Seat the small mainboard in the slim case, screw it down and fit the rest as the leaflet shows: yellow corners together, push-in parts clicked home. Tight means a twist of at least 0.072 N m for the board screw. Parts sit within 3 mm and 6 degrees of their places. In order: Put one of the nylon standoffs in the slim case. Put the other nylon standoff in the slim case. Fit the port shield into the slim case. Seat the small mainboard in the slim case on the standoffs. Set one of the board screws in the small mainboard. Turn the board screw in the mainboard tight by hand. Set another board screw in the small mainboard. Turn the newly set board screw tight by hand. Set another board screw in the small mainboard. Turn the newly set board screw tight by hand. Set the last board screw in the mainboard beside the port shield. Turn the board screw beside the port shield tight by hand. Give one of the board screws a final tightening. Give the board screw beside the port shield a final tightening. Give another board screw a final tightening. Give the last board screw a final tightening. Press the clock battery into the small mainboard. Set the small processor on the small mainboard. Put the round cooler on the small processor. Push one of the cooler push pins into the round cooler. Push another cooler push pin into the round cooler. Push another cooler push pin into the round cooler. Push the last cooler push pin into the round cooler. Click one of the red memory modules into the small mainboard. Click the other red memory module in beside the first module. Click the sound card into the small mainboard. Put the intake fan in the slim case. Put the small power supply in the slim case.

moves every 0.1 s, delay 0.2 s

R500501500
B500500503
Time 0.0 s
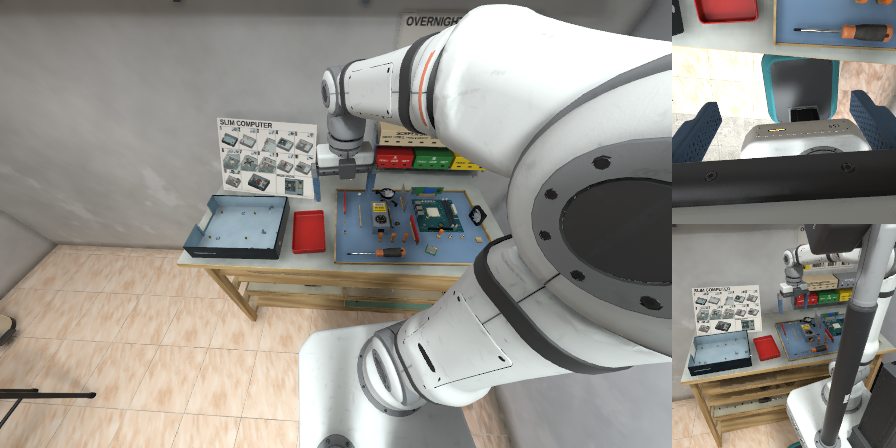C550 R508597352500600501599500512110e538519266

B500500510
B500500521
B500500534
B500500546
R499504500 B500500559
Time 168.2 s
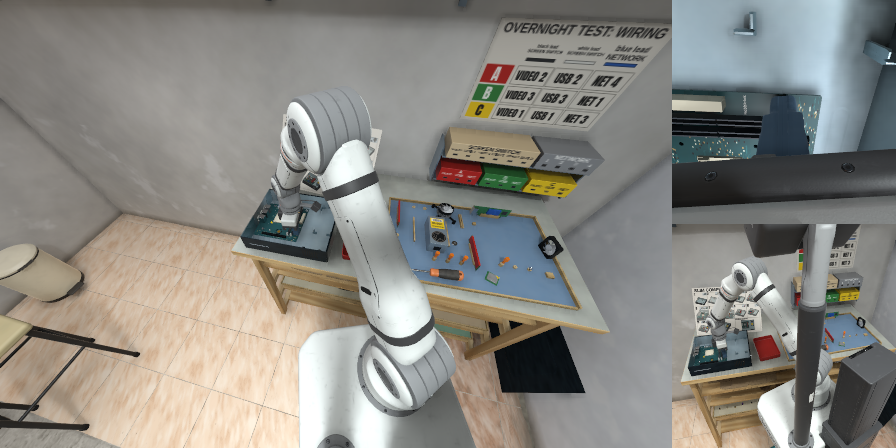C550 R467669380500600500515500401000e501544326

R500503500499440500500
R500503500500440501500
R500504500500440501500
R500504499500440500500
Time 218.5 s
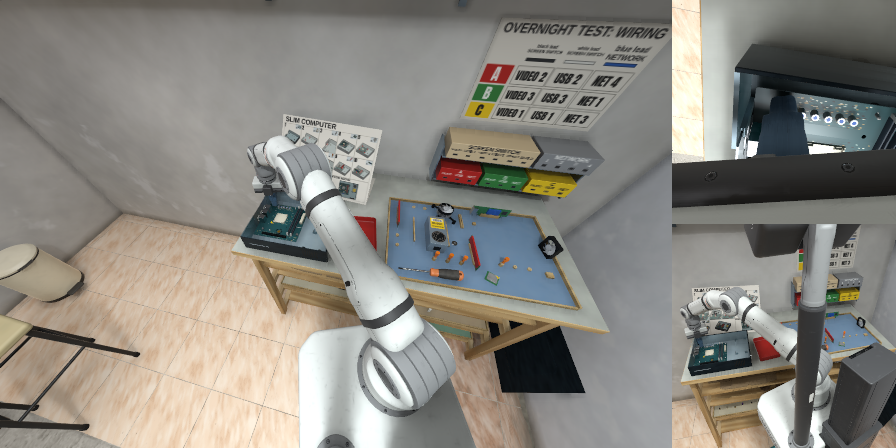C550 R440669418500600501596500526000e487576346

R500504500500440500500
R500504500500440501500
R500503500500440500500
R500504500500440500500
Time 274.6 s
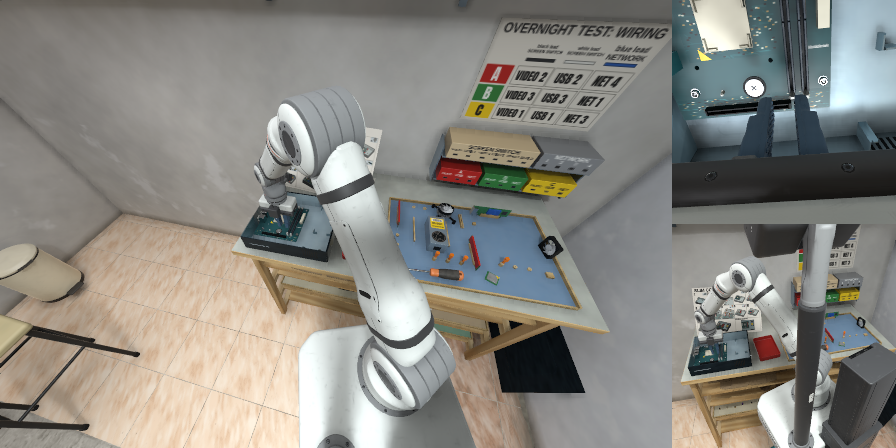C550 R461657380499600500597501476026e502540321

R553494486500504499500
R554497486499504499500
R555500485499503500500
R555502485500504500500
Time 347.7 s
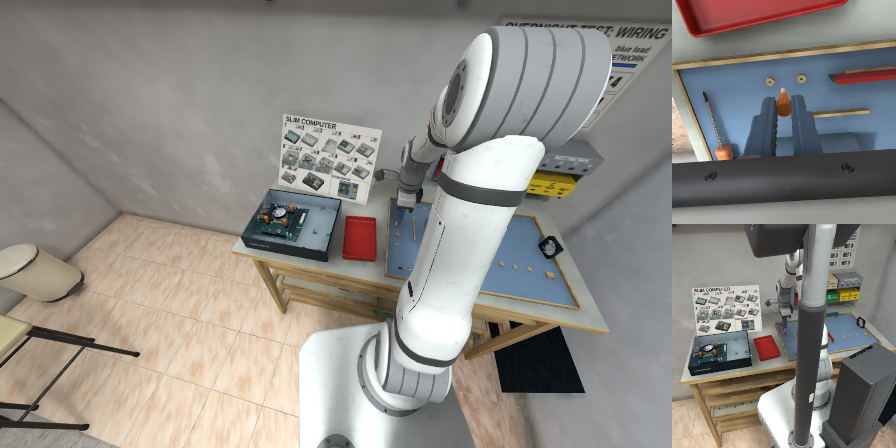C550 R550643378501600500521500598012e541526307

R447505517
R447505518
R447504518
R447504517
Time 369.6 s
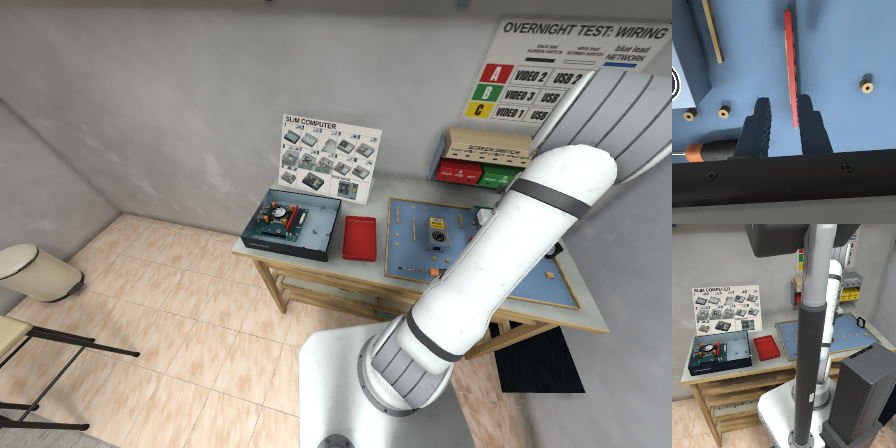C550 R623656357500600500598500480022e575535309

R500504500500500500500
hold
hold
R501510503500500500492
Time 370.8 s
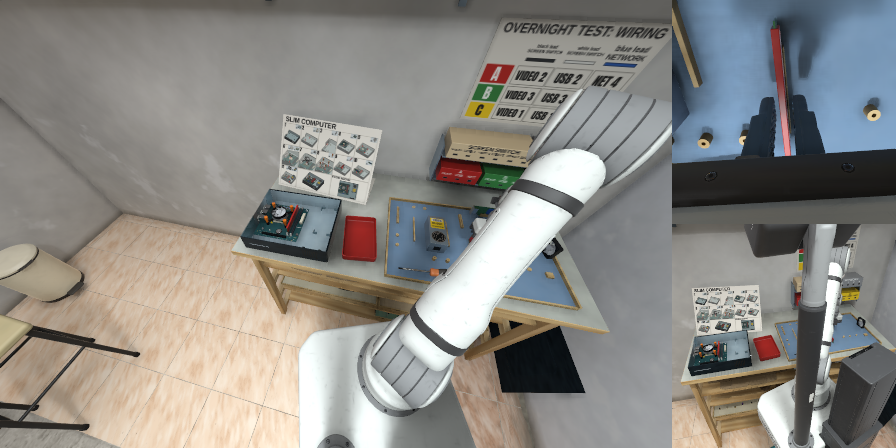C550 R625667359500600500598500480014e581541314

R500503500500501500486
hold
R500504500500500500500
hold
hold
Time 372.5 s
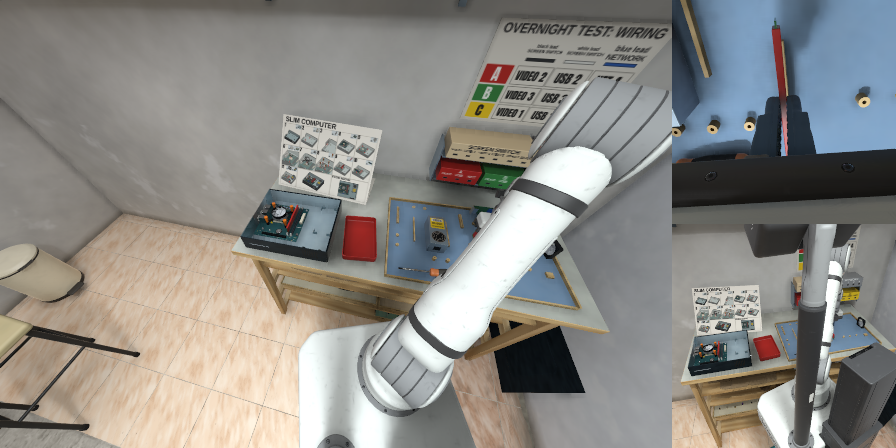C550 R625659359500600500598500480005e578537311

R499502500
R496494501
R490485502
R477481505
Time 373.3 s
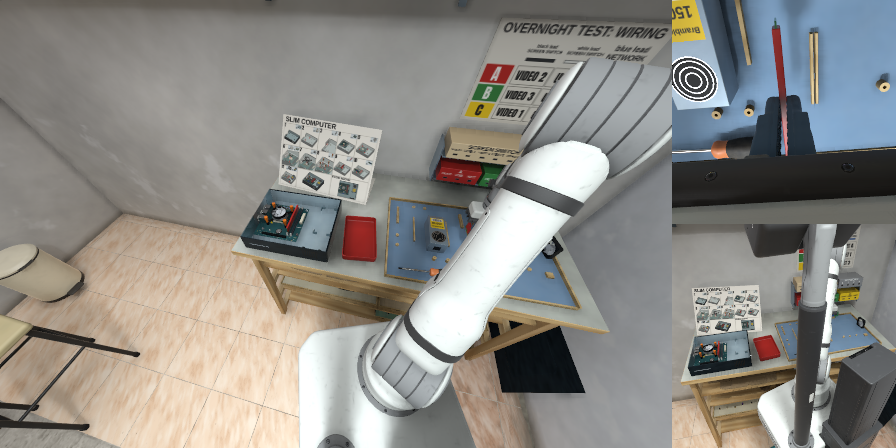C550 R607648363501600500598499480005e566531307

R448498513
R447500512
R447502512
R448503512
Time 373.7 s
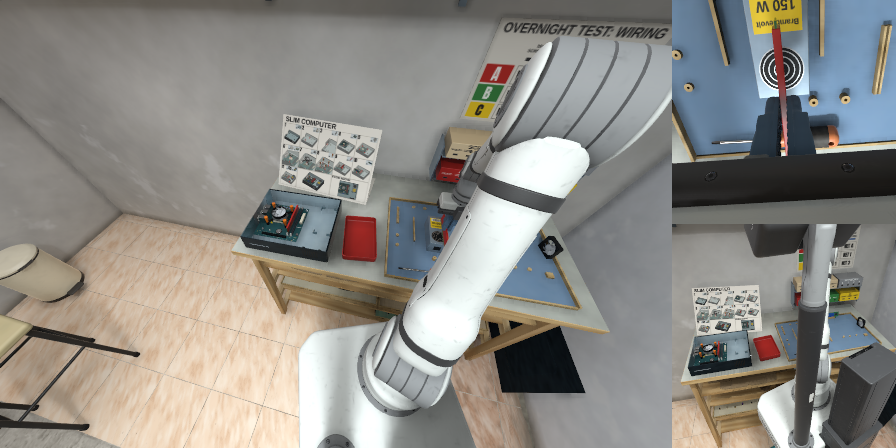C550 R588646367500600500598499480005e555527305

R448504512
R447504512
R447504512
R447504513
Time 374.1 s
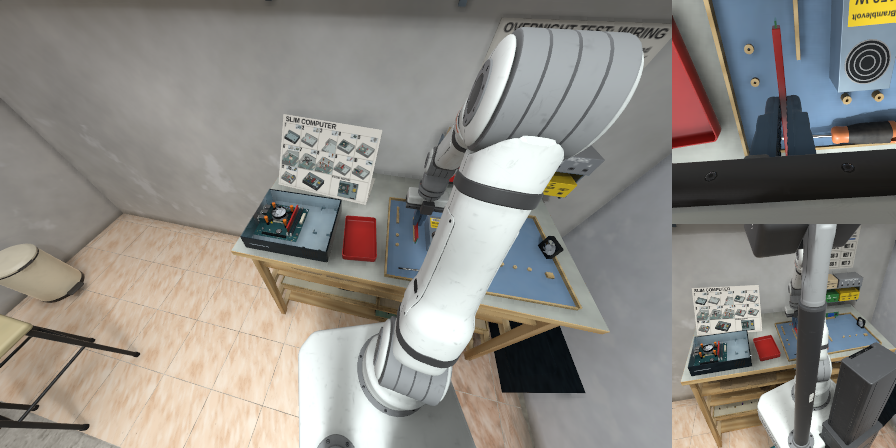C550 R565645372500600500598500480005e546526305

R447504513500501500500
R447504513
R448504512
R448504513
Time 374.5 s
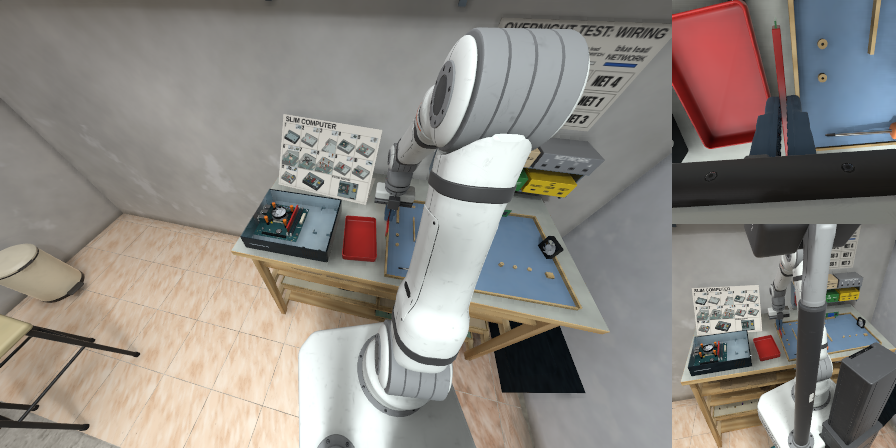C550 R542645378501600500598499479005e539526308

R447504513
R447504513
R447505512
R447505513
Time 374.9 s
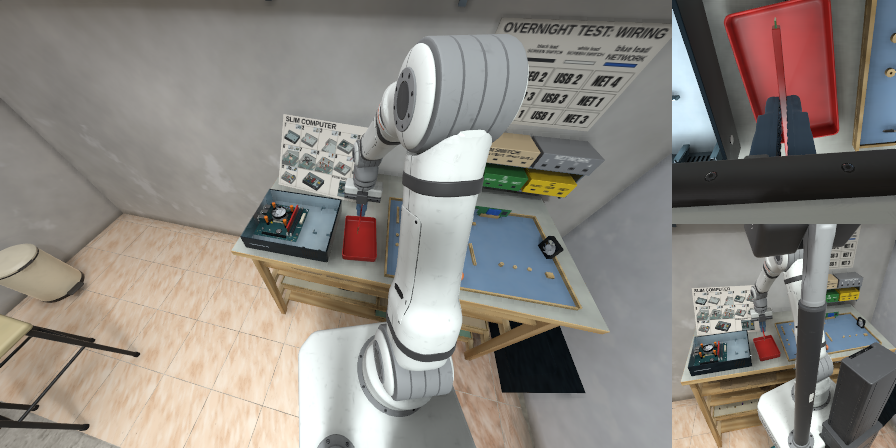C550 R516645384501600500598499479005e530528312

R447505513
R447505513
R448507513
R448509513
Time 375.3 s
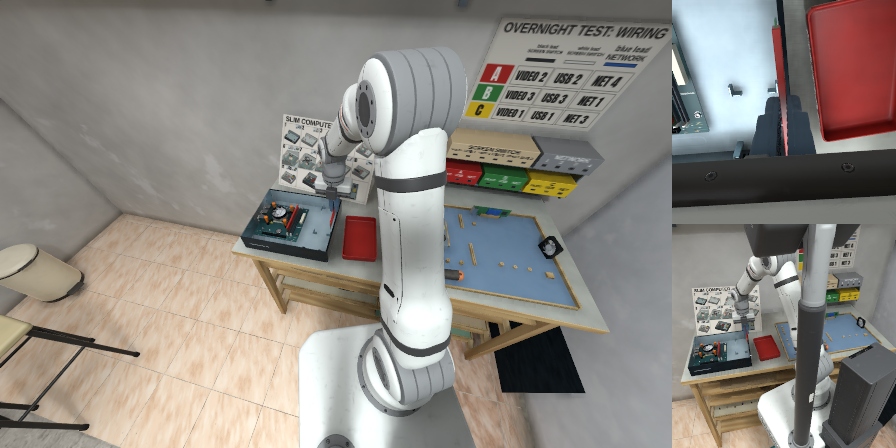C550 R493646389501600500598499479005e520533318

R448510512
R451512511
R457515510
R470518507
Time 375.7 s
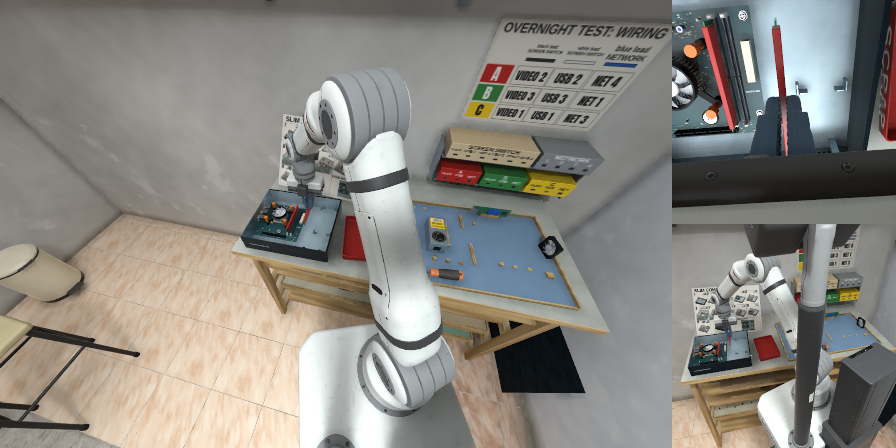C550 R474648393501600500598499479005e509540324

R483518504
R493513501
hold
R500504500
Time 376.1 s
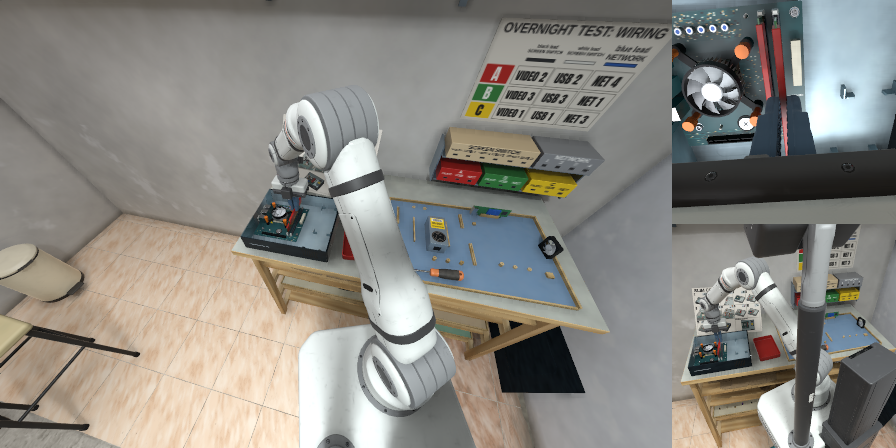C550 R465654395500600500598500479005e504545328

hold
R501505500
R501510500
R501516501
R500518501
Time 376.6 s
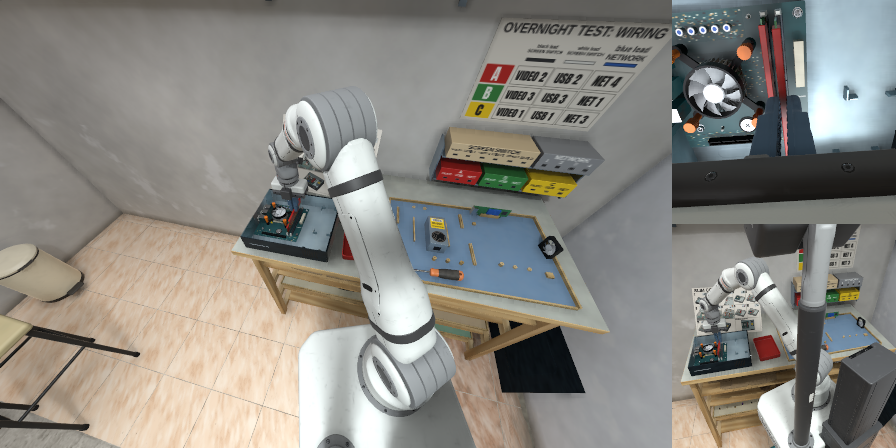C550 R465654395500600500598500479005e503545329

R500516500
R500513499
R500510499
R500509500
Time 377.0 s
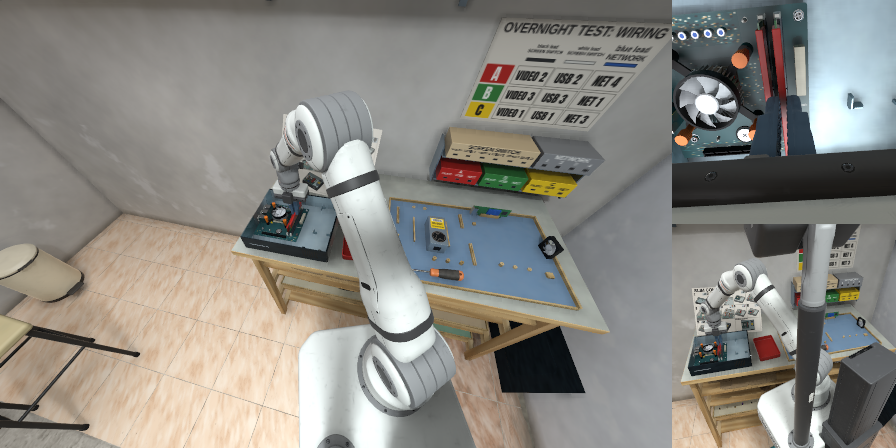C550 R465660396500600500598500479005e502547331

R500508500
R500508500
R501508501
R501508501
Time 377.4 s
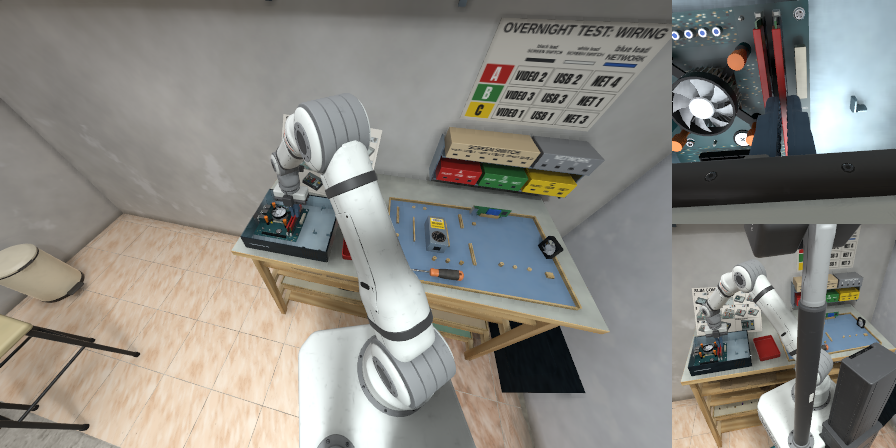C550 R465662396500600499598500479005e502548332

hold
R500506501
hold
hold
R501504501
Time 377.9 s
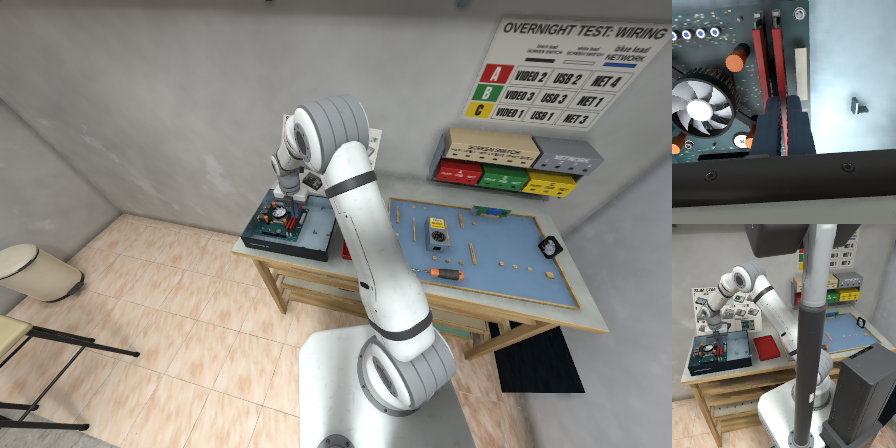C550 R465662395500600499598500479005e502548332

R501503501500501500514
R501503501500501500505
hold
R500503501
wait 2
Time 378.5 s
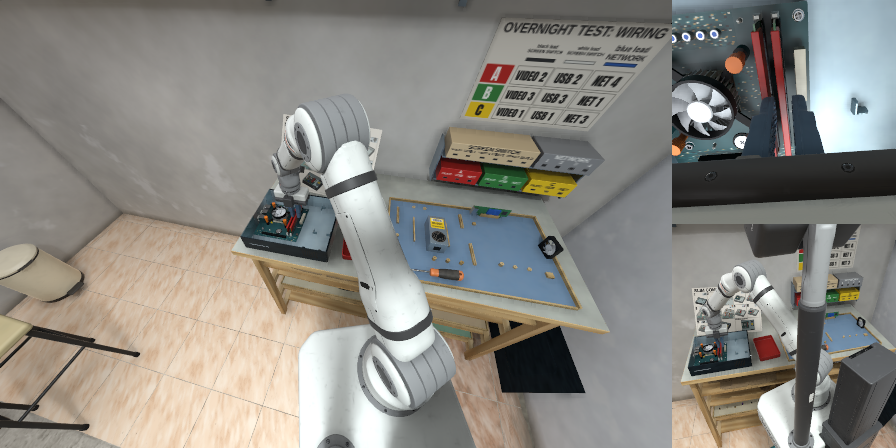C550 R465662396500600499598500478010e502548332

hold
R500500500
R500497500500500500490
R500498499
hold
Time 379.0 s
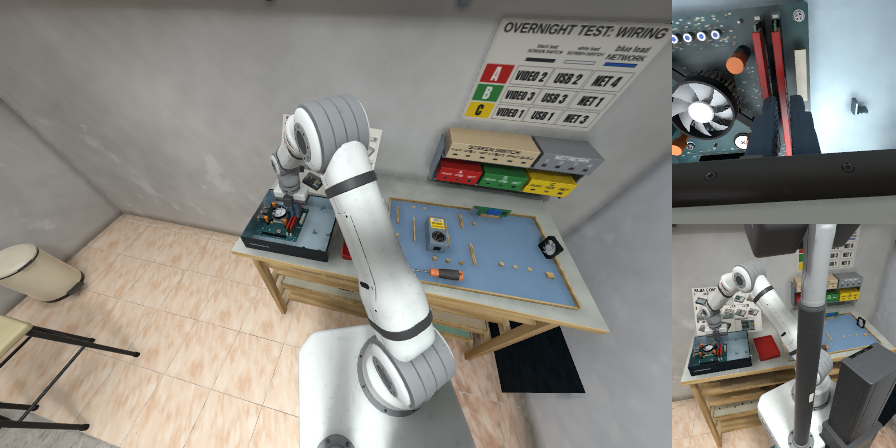C550 R465661396500600499598500478010e502548331

R501504499
hold
R500504500501500500500
hold
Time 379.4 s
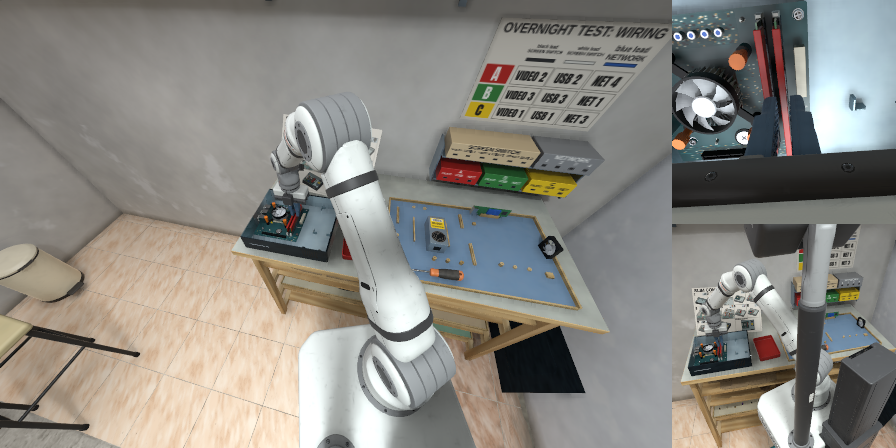C550 R465660395500600499598500478010e502547331

hold
hold
hold
hold
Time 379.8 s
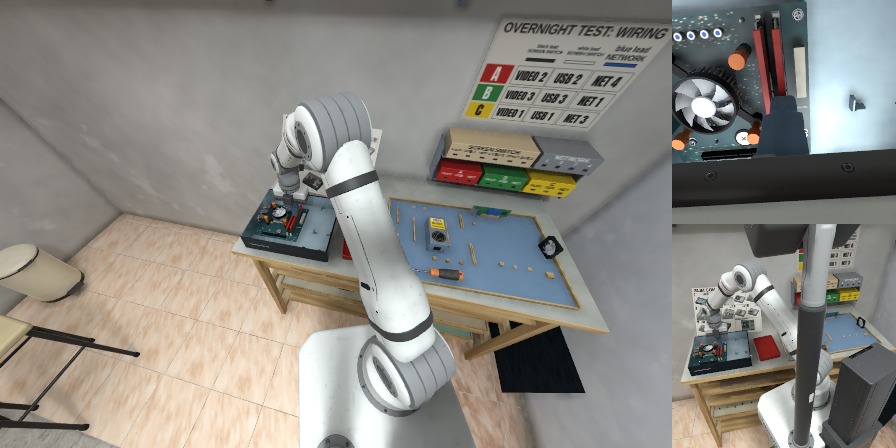C550 R465660395500600500598500478000e502547331

R500505499
R500507499
R500509500
R500509500
R501509500
R501511500
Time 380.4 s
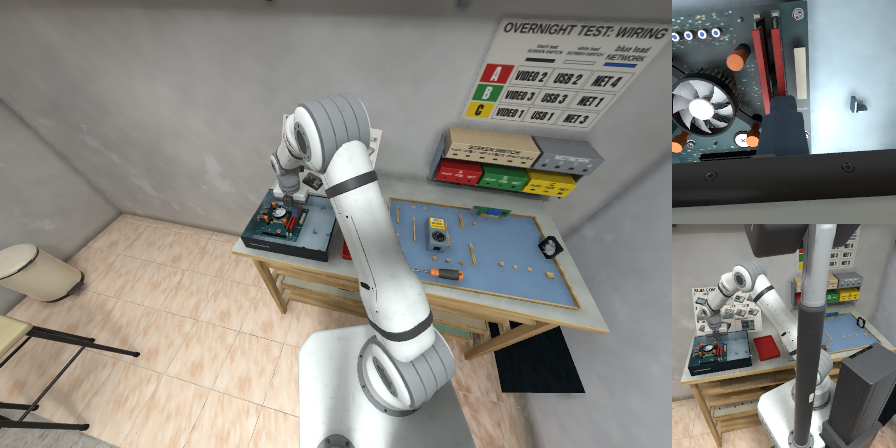C550 R465662396500600500598500478000e502548331

R501512500
R501513500
R501514500
R501513500
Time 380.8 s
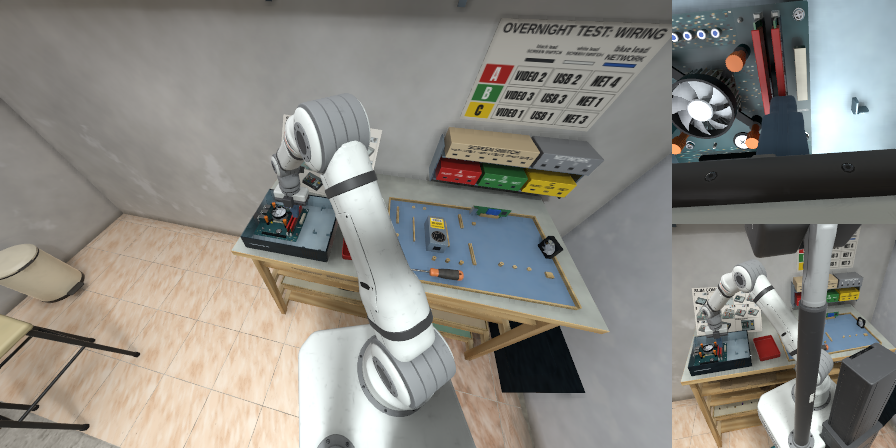C550 R465663396500600501598501478000e502548332

hold
hold
R501501500
R504490500499499499522
R518481501500496500500
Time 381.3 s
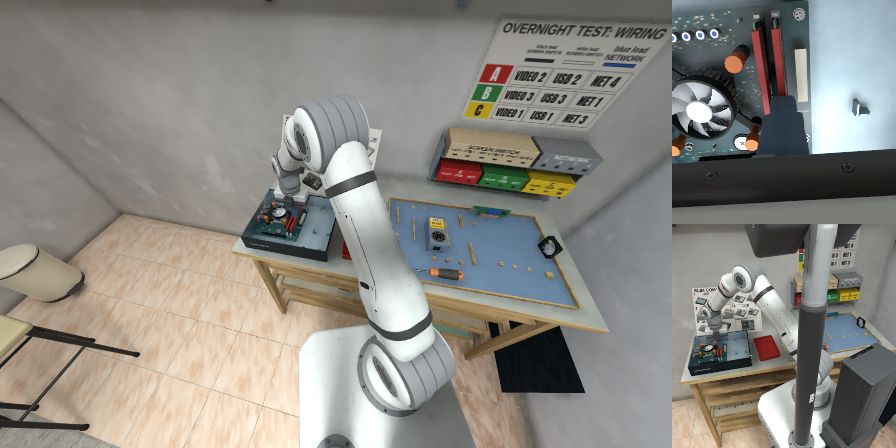C550 R465663396499600501598501478000e502548332

R534480501500493500500
R547489502500491500500
R554498502500489500500
R557502502500488500500
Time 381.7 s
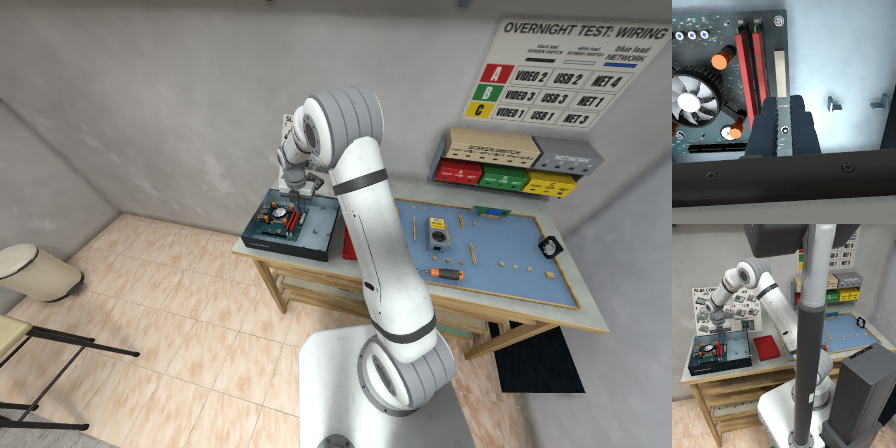C550 R478654396500600500599500487022e510542328

R557502502500488500500
R556502502500488499500
R556502501500487499500
R556502502500486500500
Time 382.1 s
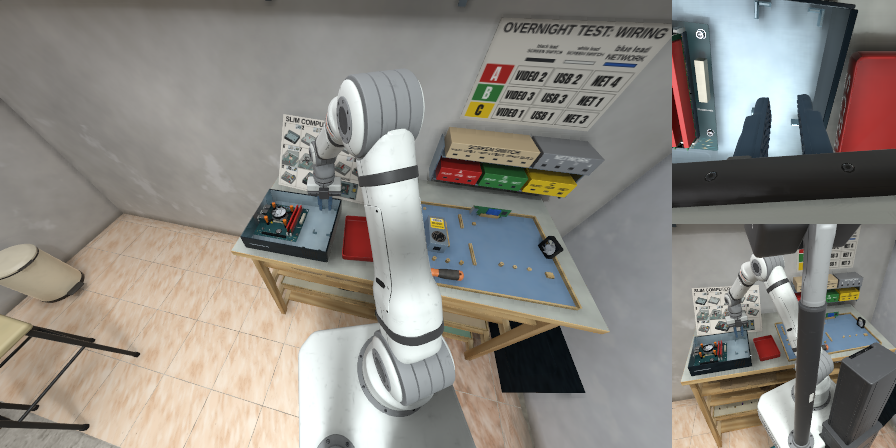C550 R503654397499600500600500505022e522538327

R556503502500486500500
R556503502500486499500
R556502502500485499500
R556502502500485499500
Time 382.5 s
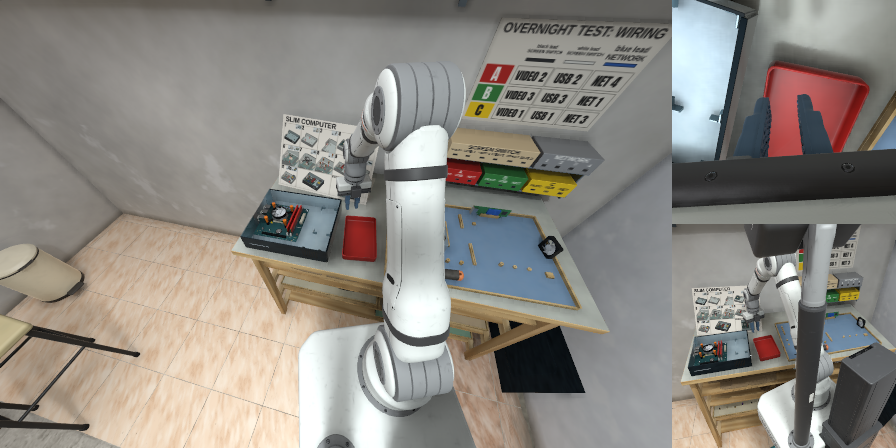C550 R524653398499600500597501524022e533536326

R557502502500484499500
R556502502500484500500
R556502502500484500500
R556503502500484499500
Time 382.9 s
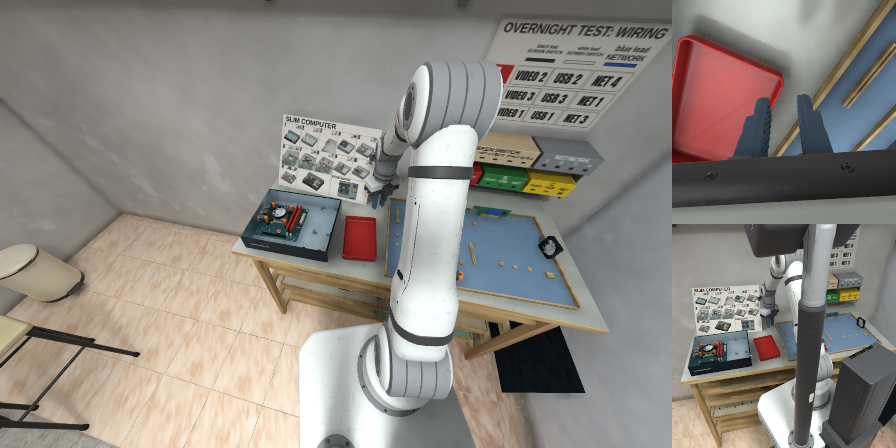C550 R549652399500600500589500546022e544537326

R556503502500483499500
R556502502500484500500
R557502502500484500500
R556503502500484499500
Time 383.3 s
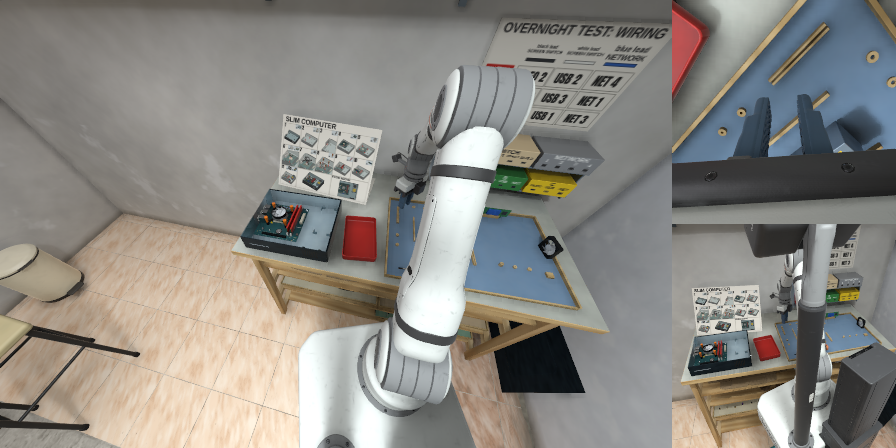C550 R573652399500600500575500566022e555539328

R556503503500485499500
R556503502500486500500
R557502502500486500500
R556502502500486499500
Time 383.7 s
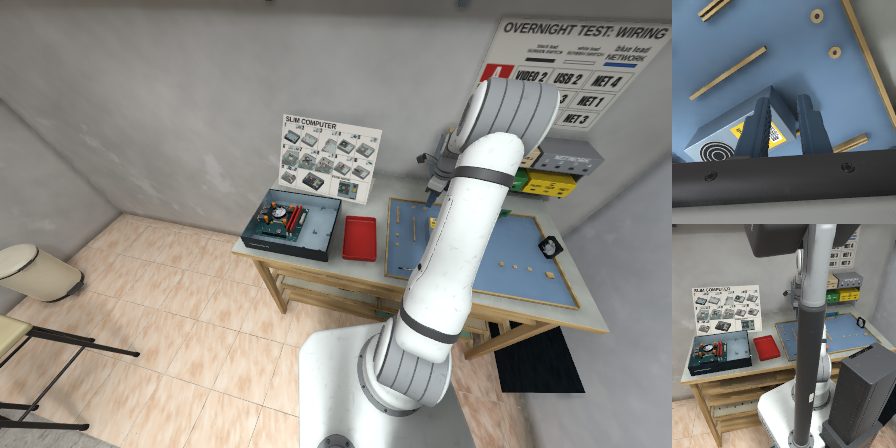C550 R598651401500600500558500581022e566544330

R556503502500487499500
R556504502500488500500
R556504502501488500500
R556504502501488500500
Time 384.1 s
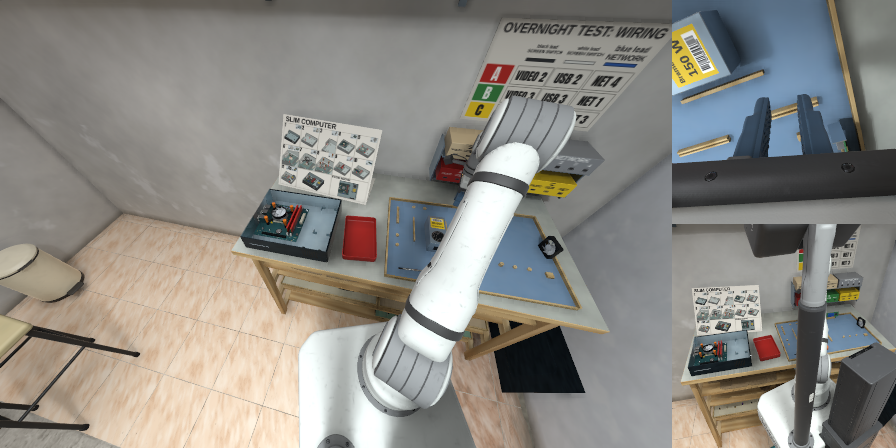C550 R622650401500600499541501591022e579553332

R556504502500489499500
R554505503500491499500
R549506503500493500500
R537507501
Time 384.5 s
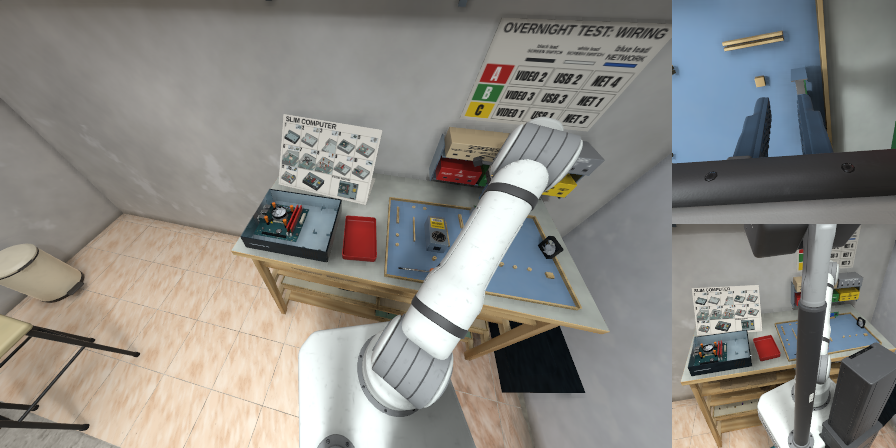C550 R646650402500600500524500597022e592566335

R525509500
R512507501501500499500
R504505500
hold
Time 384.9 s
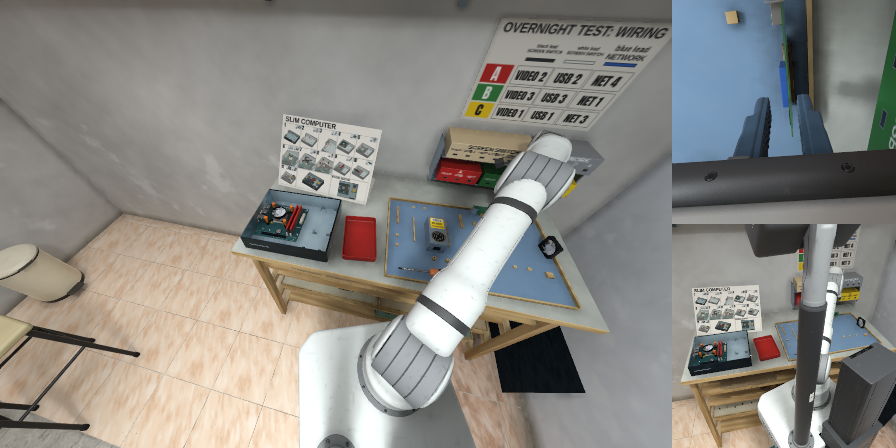C550 R661652403499600500520500598022e599577336

R500503500
hold
R499505500500500500496
R495511501
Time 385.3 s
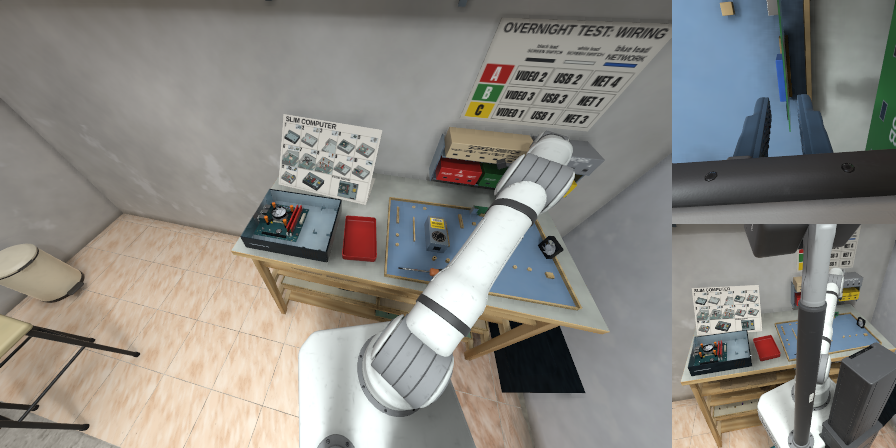C550 R661652403500600500520500598022e599576336

R492518502
R493525501
R497527500
R500526500
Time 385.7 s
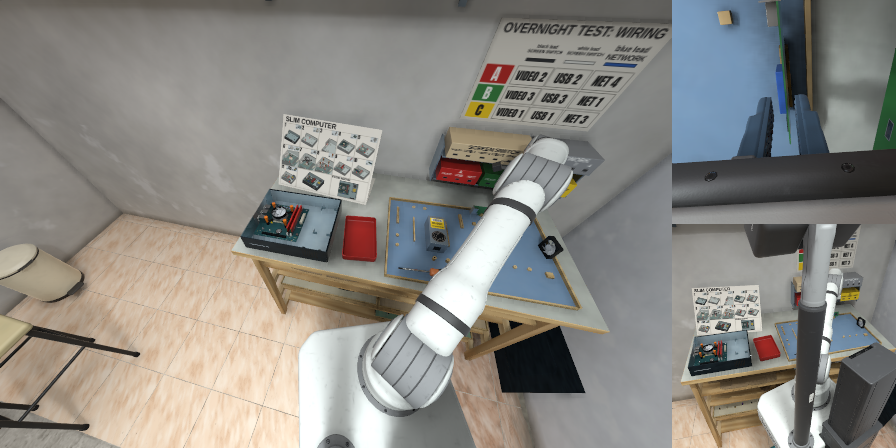C550 R659657403500600500520500598018e598576337

R500521500
R500514499
hold
R500504500
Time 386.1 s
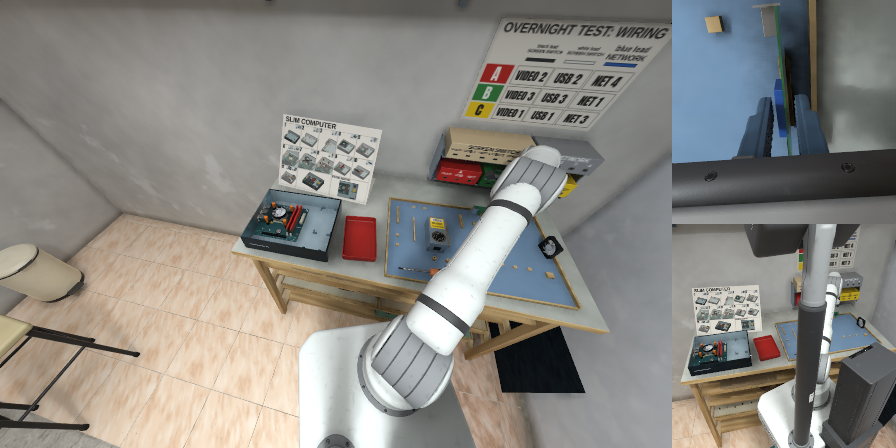C550 R659665403500600500520500598018e599579338

hold
hold
hold
R500503500500499500482
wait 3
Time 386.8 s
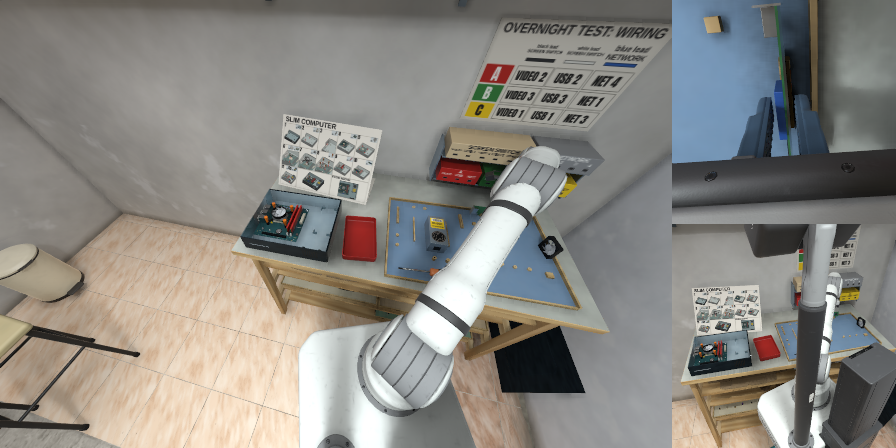C550 R659665403500600500519500598014e599579338

R500504500
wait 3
R500498500
R500492500
R500486500
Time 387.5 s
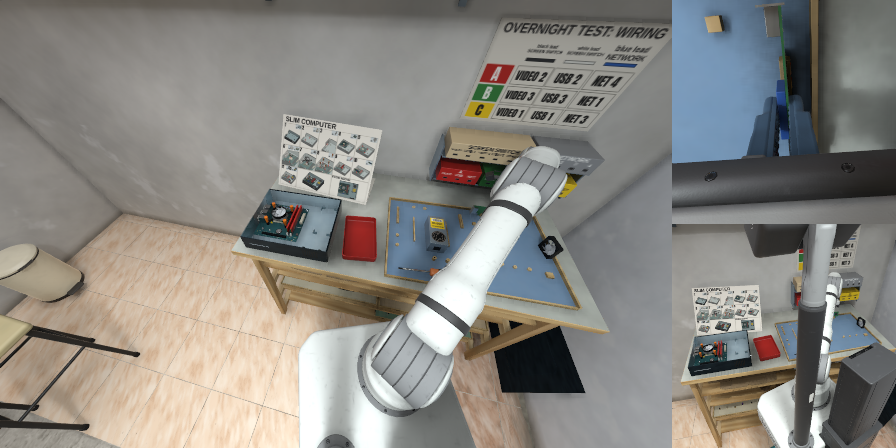C550 R659665403500600500519500598008e599579338

R500486500
R500492500
R500499500
hold
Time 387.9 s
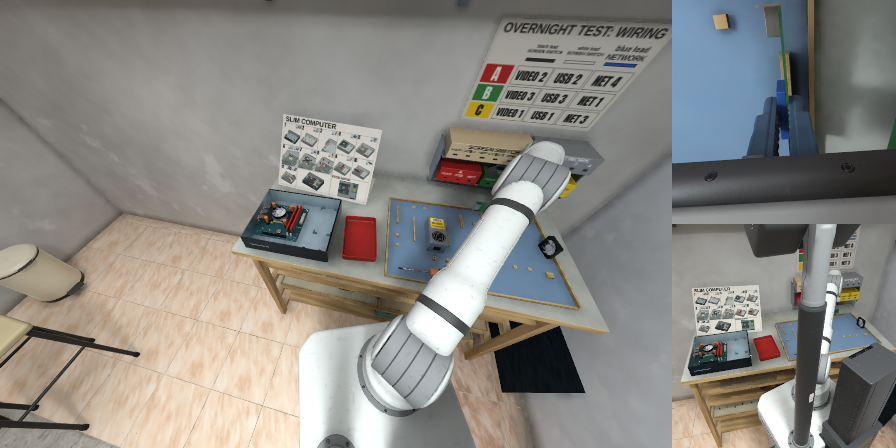C550 R658658403500600500519500598008e598576337

hold
R496493499
R489483499
R475479497
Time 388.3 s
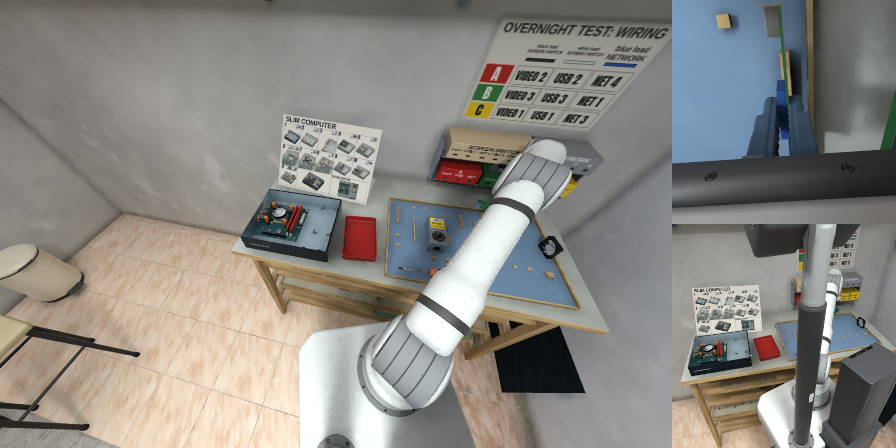C550 R658656403500600500519500598008e597575336

R461481495
R452486494
R448490493
R446495494
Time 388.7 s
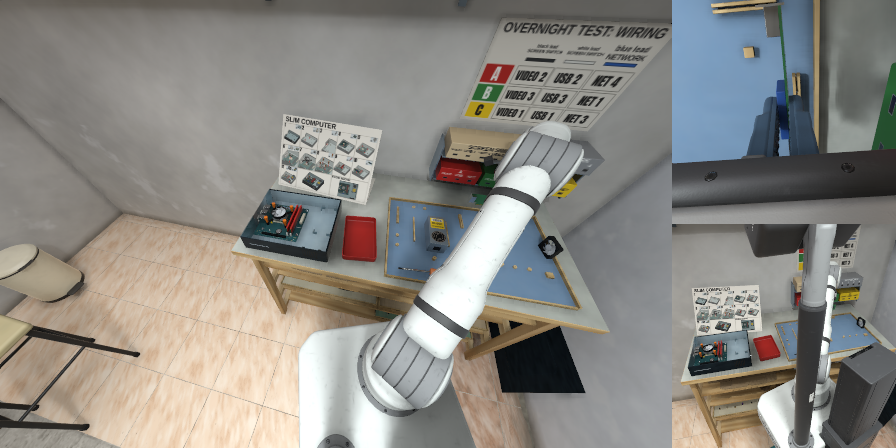C550 R643647402500600501519499598008e588560333

R445498494499501501500
R445500493
R445501493
R445502493500500500500
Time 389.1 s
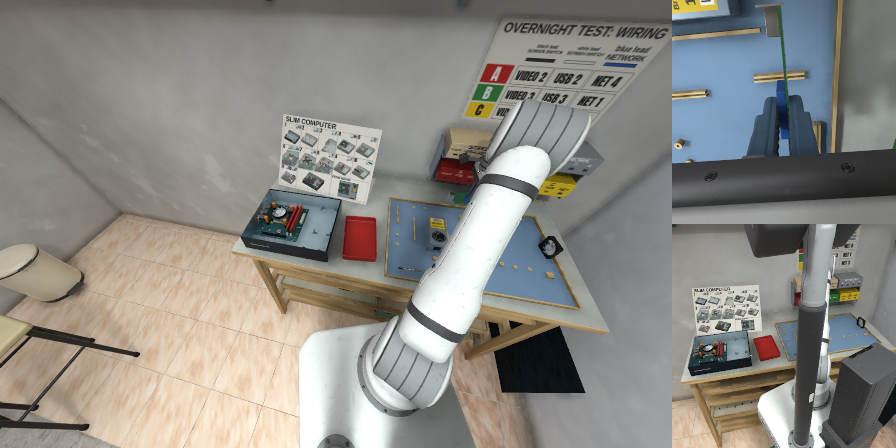C550 R620644399500600500520500598008e574547328

R445503493
R446504494
R446504494
R445503493
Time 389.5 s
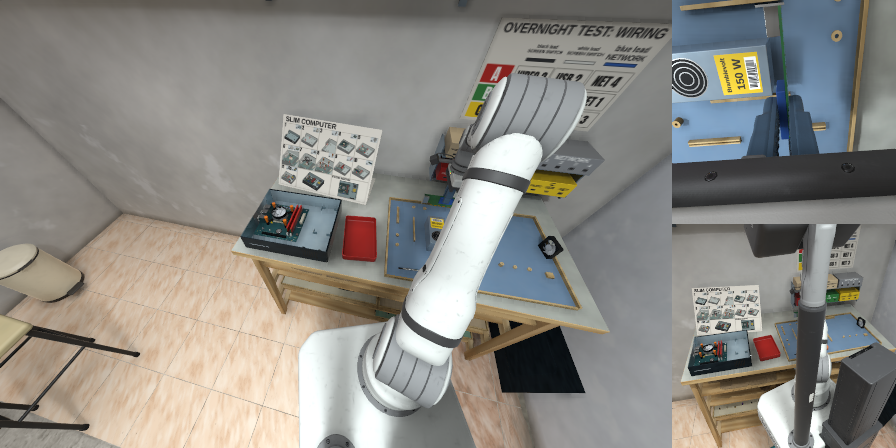C550 R596644396501600500520500598008e562538324

R445503493
R446503493
R446503494
R445503494
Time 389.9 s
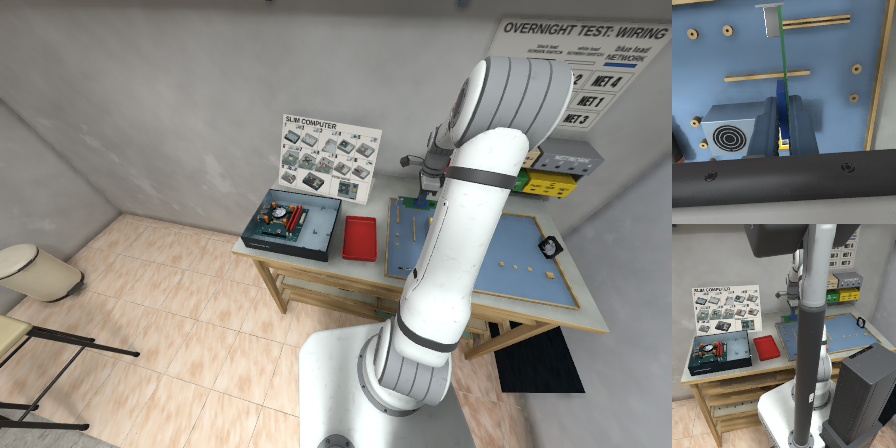C550 R569644393500600500520500598008e551533319

R445504493
R446504493
R446503494500501501500
R445503494
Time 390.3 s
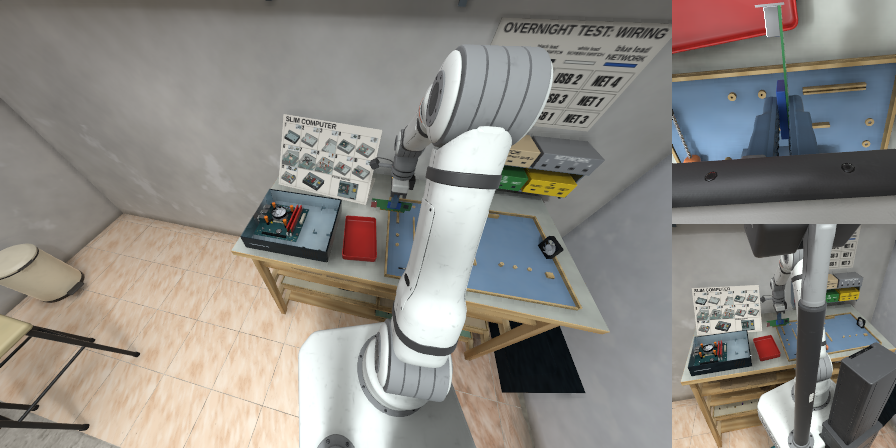C550 R548644390500600500520500598008e541530316

R445504494
R446504493
R446503493
R445503494
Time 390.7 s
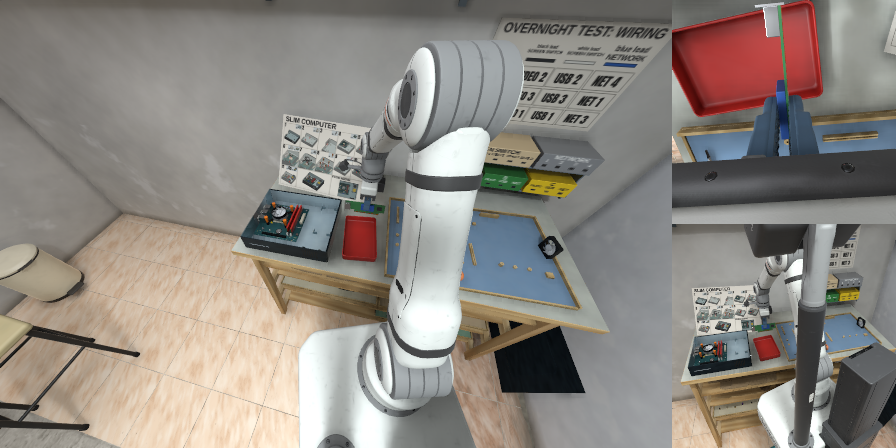C550 R525644387500600500521500598008e532529314

R445504494500500500500
R446504494
R446504494
R446504494
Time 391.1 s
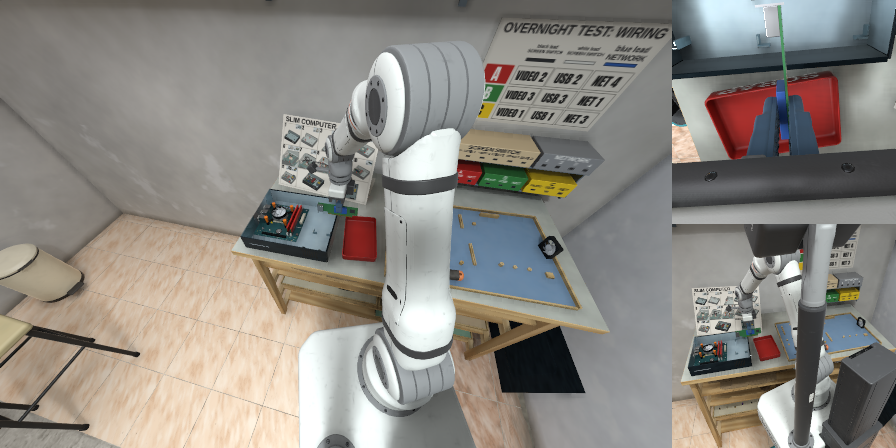C550 R498644384501600500521500598008e523530314

R445505494
R445505494
R445507494
R446509494
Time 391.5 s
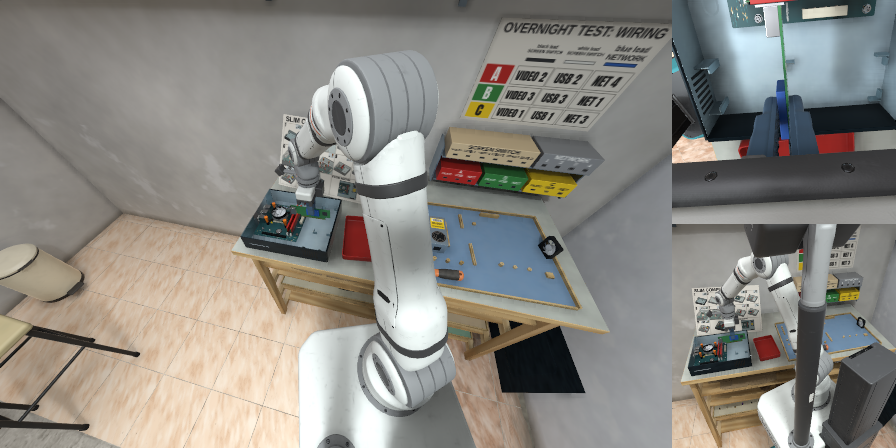C550 R477644382500600500521500598008e513533315

R447511494500501501500
R450514494
R456518495
R469520496
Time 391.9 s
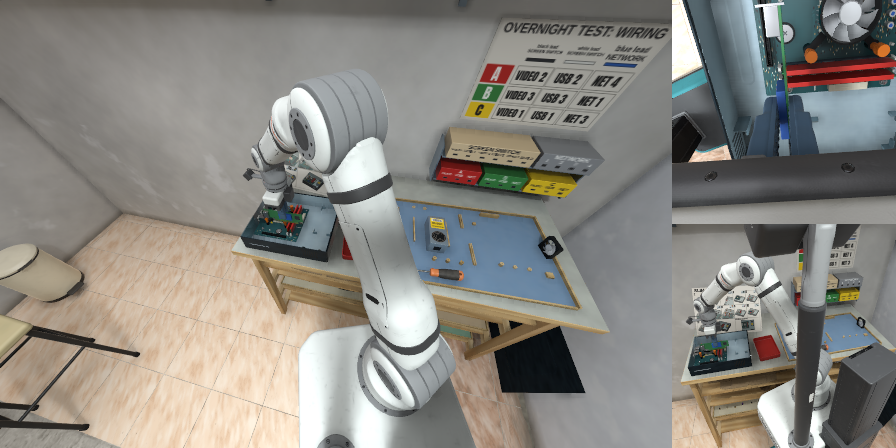C550 R454647379500600500522500598008e501538317

R483520498
R494514499
R499507500
hold
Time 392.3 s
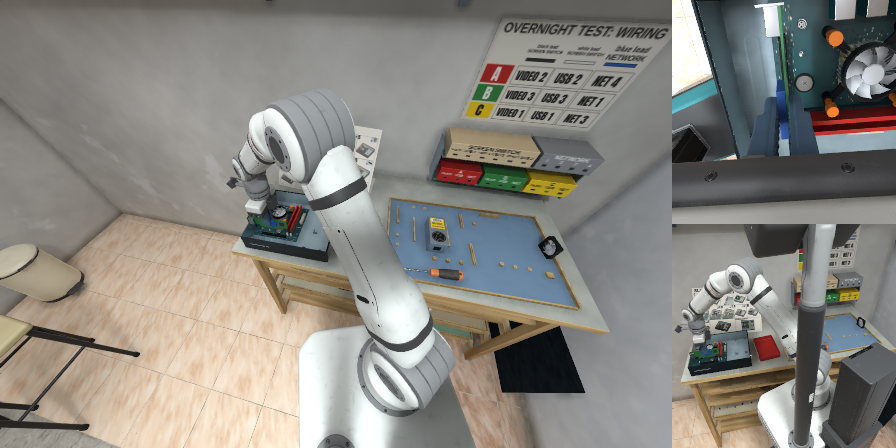C550 R445653378500600500522500598008e495543320

hold
R501510500
R501517499
R500518499
R500515500
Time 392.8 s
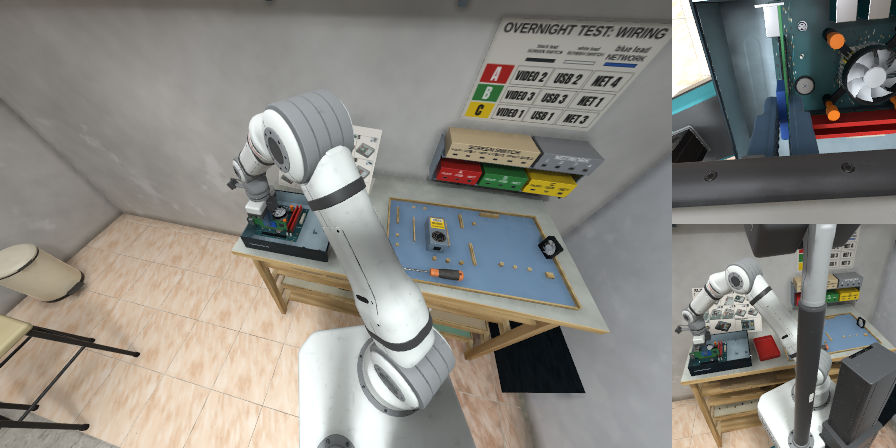C550 R445656378499600500522500598008e494544321

R500512500
R500510500
R500509500
R500508500
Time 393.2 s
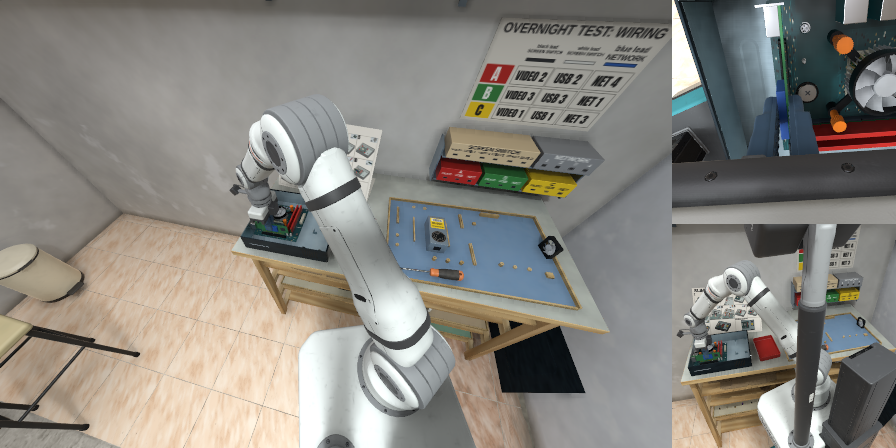C550 R445660378499600500522500598008e493546322

R500507500
R500507500
R500508501
R500508501
